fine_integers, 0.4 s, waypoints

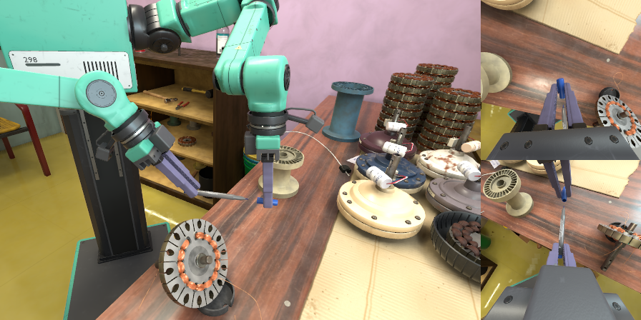R 404 196 102, 15 58 -80, 87 -46 -18, 9. L 470 331 92, 12 5 -99, 89 -45 8, 14. Camera 840 109 402, -81 35 -47, 37 93 5
40431,19597,10187,-22716,-12818,-6000,894,46977,33110,9238,26562,16377,1977,1388

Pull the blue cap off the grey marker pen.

40418,19672,10180,-22716,-12818,-6008,0,47275,33750,9119,26561,16388,1983,15
